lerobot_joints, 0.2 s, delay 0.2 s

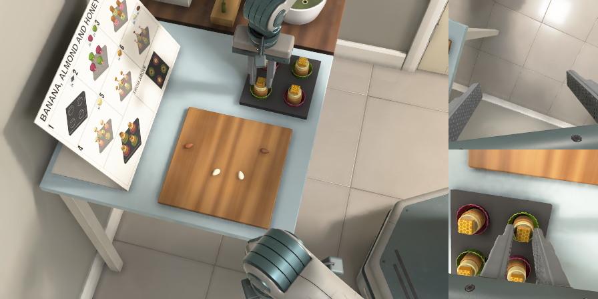R joints 111 72 -120 108 -87 78 -24, 521 -478 64, 0 0 -100, 85 -52 0, 28. L joints 107 18 -92 73 104 -98 56, 688 78 260, 0 0 -100, 0 100 0, 128. Torso joints 595. Base. Camera 802 283 1307, -10 -44 -89, -96 27 -2
{"right_j1.pos": 110.7, "right_j2.pos": 71.8, "right_j3.pos": -119.8, "right_j4.pos": 108.2, "right_j5.pos": -87.0, "right_j6.pos": 78.4, "right_j7.pos": -24.1, "right_grip.pos": 22, "left_j1.pos": 106.5, "left_j2.pos": 17.5, "left_j3.pos": -91.6, "left_j4.pos": 72.8, "left_j5.pos": 104.0, "left_j6.pos": -97.8, "left_j7.pos": 56.1, "left_grip.pos": 100, "t1.pos": 594.5, "forward.pos": 0.0, "left.pos": 0.0, "turn_left.pos": 0.0}

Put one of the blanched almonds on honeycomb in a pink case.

{"right_j1.pos": 111.6, "right_j2.pos": 71.6, "right_j3.pos": -119.3, "right_j4.pos": 108.5, "right_j5.pos": -86.4, "right_j6.pos": 79.6, "right_j7.pos": -24.0, "right_grip.pos": 27, "left_j1.pos": 106.5, "left_j2.pos": 17.6, "left_j3.pos": -91.6, "left_j4.pos": 72.9, "left_j5.pos": 104.0, "left_j6.pos": -97.7, "left_j7.pos": 56.1, "left_grip.pos": 100, "t1.pos": 595.0, "forward.pos": 0.0, "left.pos": 0.0, "turn_left.pos": 0.0}
